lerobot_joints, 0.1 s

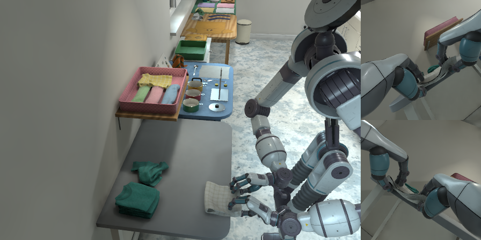R joints 44 15 -115 99 -67 -93 105, 359 185 742, 77 22 -60, 57 17 80, 2, tips 23 53 148, 30 74 153, 5 77 153. L joints -31 20 7 109 -14 28 31, 362 303 751, 76 -21 -61, -59 17 -79, 22, tips 22 -37 153, 30 -78 155, 6 -80 155. Torso joints 537. Base. Camera 456 1285 1892, 13 -82 -56, -99 -15 -1
{"right_j1.pos": 44.0, "right_j2.pos": 14.6, "right_j3.pos": -114.7, "right_j4.pos": 98.9, "right_j5.pos": -67.3, "right_j6.pos": -93.1, "right_j7.pos": 105.3, "right_grip.pos": 2, "right_thumb_x.pos": 23.1, "right_thumb_y.pos": 52.9, "right_thumb_z.pos": 148.3, "right_index_x.pos": 29.8, "right_index_y.pos": 74.5, "right_index_z.pos": 152.9, "right_middle_x.pos": 5.4, "right_middle_y.pos": 76.6, "right_middle_z.pos": 152.7, "left_j1.pos": -30.7, "left_j2.pos": 19.9, "left_j3.pos": 7.0, "left_j4.pos": 109.5, "left_j5.pos": -13.6, "left_j6.pos": 27.6, "left_j7.pos": 30.6, "left_grip.pos": 18, "left_thumb_x.pos": 21.7, "left_thumb_y.pos": -36.5, "left_thumb_z.pos": 153.4, "left_index_x.pos": 29.8, "left_index_y.pos": -78.2, "left_index_z.pos": 154.7, "left_middle_x.pos": 6.0, "left_middle_y.pos": -79.5, "left_middle_z.pos": 154.6, "t1.pos": 537.0, "forward.pos": 0.0, "left.pos": 0.0, "turn_left.pos": 0.0}

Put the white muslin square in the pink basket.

{"right_j1.pos": 44.6, "right_j2.pos": 14.7, "right_j3.pos": -115.0, "right_j4.pos": 99.1, "right_j5.pos": -66.5, "right_j6.pos": -93.3, "right_j7.pos": 105.4, "right_grip.pos": 0, "right_thumb_x.pos": 24.1, "right_thumb_y.pos": 67.9, "right_thumb_z.pos": 142.3, "right_index_x.pos": 29.8, "right_index_y.pos": 57.5, "right_index_z.pos": 146.9, "right_middle_x.pos": 6.4, "right_middle_y.pos": 68.6, "right_middle_z.pos": 149.6, "left_j1.pos": -30.7, "left_j2.pos": 20.0, "left_j3.pos": 7.1, "left_j4.pos": 109.4, "left_j5.pos": -13.6, "left_j6.pos": 27.6, "left_j7.pos": 30.7, "left_grip.pos": 11, "left_thumb_x.pos": 21.7, "left_thumb_y.pos": -41.5, "left_thumb_z.pos": 153.4, "left_index_x.pos": 29.8, "left_index_y.pos": -73.2, "left_index_z.pos": 154.7, "left_middle_x.pos": 6.0, "left_middle_y.pos": -74.5, "left_middle_z.pos": 154.6, "t1.pos": 536.9, "forward.pos": 0.2, "left.pos": 0.0, "turn_left.pos": 0.0}
